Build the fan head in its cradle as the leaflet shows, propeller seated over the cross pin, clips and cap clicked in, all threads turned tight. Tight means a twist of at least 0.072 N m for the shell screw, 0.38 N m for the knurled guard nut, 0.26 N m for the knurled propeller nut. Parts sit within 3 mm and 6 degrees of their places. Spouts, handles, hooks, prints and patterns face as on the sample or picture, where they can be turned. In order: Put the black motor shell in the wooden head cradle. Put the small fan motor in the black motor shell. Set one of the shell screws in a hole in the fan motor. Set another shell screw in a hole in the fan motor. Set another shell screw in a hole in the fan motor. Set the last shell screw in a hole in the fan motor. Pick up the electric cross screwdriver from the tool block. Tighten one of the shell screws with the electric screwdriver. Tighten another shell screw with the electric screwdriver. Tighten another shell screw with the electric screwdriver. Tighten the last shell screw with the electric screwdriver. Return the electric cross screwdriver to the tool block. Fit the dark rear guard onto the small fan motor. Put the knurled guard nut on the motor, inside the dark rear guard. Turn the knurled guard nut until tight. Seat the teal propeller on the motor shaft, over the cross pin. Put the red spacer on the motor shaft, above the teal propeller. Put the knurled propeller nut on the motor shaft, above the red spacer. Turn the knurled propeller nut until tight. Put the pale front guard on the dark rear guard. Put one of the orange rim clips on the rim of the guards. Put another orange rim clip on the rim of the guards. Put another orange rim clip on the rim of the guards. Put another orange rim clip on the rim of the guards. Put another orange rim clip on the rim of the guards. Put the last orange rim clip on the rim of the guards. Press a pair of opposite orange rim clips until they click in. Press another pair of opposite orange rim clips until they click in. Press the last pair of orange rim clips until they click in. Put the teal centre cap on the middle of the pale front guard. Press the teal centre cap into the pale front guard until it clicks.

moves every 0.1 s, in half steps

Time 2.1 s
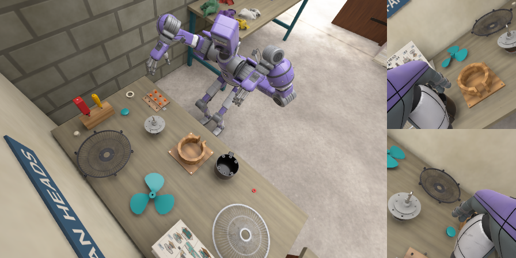C559 R467680450500600500430500429096t515488623i521606624m504606625r487607622e470674528 L573672402500600500570500571096t515512623i521394624m504394625r487393622e636683413

hold
R498500502490496501500
R496498503476490504500
R495496507466486505500
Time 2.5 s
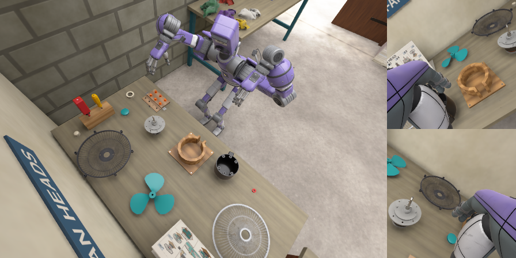C559 R467680450498599489433491426096t515488623i521606624m504606625r487607622e469676532 L573672402500600500570500571096t515512623i521394624m504394625r487393622e636683413

R495496507462486504500
R495496505462486504500
R495498505462486504500
R495498505464486505500
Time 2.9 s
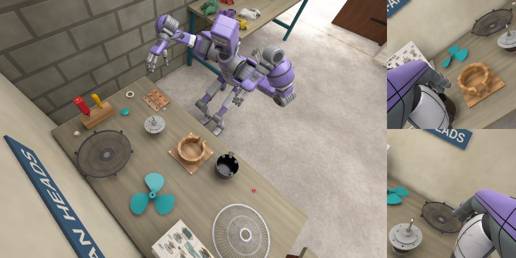C559 R466679450497594467440472425096t515488623i521606624m504606625r487607622e463684543 L573672402500600500570500571096t515512623i521394624m504394625r487393622e636683413

R495498505462484504500
R493498505462484504500
R493500505464486503500
R492500503464486505500
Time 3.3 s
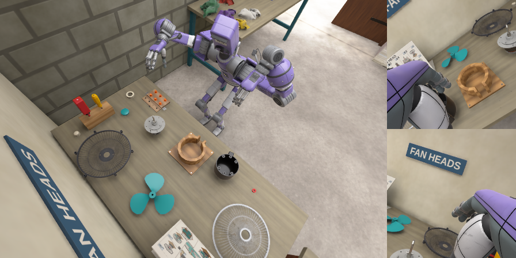C559 R464678450500580441450448430096t515488623i521606624m504606625r487607622e461695554 L573672402500600500570500571096t515512623i521394624m504394625r487393622e636683413

R494500503462486506500
R494500503472488502500
R498500502486494500500
hold
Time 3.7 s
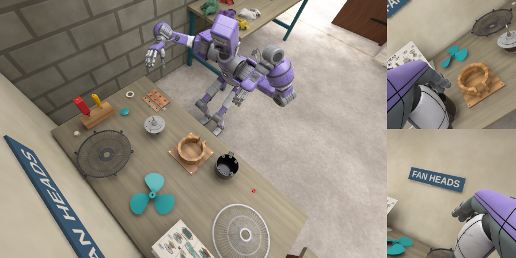C559 R464677450502570429456437437096t515488623i521606624m504606625r487607622e461702561 L573672402500600500570500571096t515512623i521394624m504394625r487393622e636683413

hold
hold
hold
R502502500499498496500
R508506499499496490500
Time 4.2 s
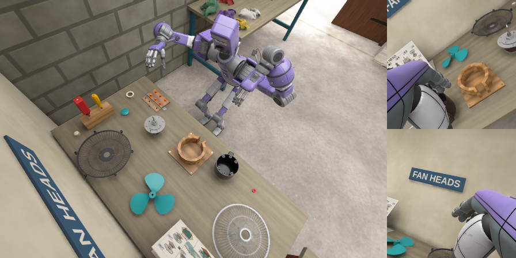C559 R464678450504570428455437436096t515488623i521606624m504606625r487607622e461702561 L573672402500600500570500571096t515512623i521394624m504394625r487393622e636683413

R514508498498494484500
R519510495496492476500
R526512496495490468500
R530514498494488462500e498526500
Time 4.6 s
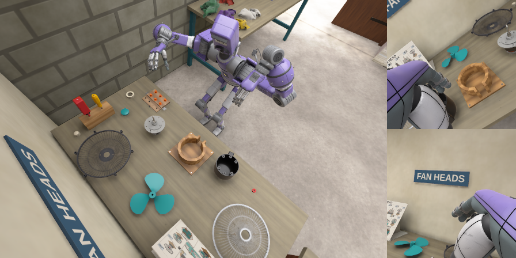C559 R468679449518567428449443435096t515488623i521606624m504606625r487607622e460704562 L573672402500600500570500571096t515512623i521394624m504394625r487393622e636683413

R534514499494486456500e498534498
R536512501494484448500e498536500
R539508502495482440500e500534498
R539506506494480434500e501542504
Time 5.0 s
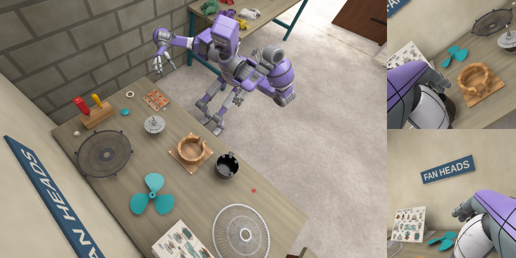C559 R478681450551548429438464430096t515488623i521606624m504606625r487607622e460711561 L573672402500600500570500571096t515512623i521394624m504394625r487393622e636683413

R536502511493480428500e503544506
R531498518494482422500e505546509
R524490523496480416500e508548511
R514486526497480411500e510552513
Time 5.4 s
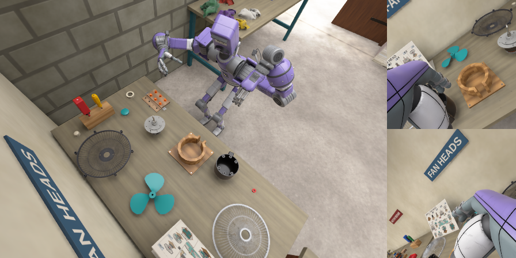C559 R485678454577509437437497423096t515488623i521606624m504606625r487607622e461720563 L573672402500600500570500571096t515512623i521394624m504394625r487393622e636683413

R504484530496480408500e512552514
R493482533497480401500e517556518
R477482538499478399500e519554521
R464484542498478395500e522552525
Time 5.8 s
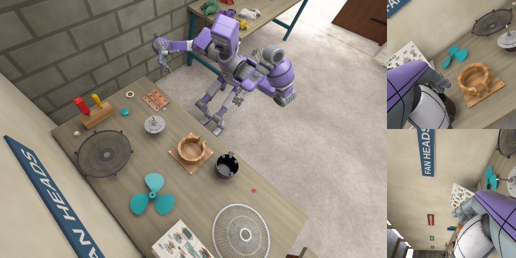C559 R482672461572453448460534415096t515488623i521606624m504606625r487607622e464730567 L573672402500600500570500571096t515512623i521394624m504394625r487393622e636682413

R450490546500478393500e527554530
R438498548500478389500
R426504549499478387500
R419518551497478387500
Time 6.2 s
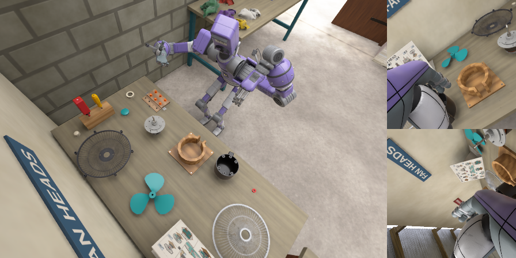C559 R467671472523413456509547412096t515488623i521606624m504606625r487607622e470740574 L573672402500600500570500571096t515512623i521394624m504394625r487393622e636683413

R415528553498478389500
R413540553496478389500
R415550555494480390500
R419562555492480392500
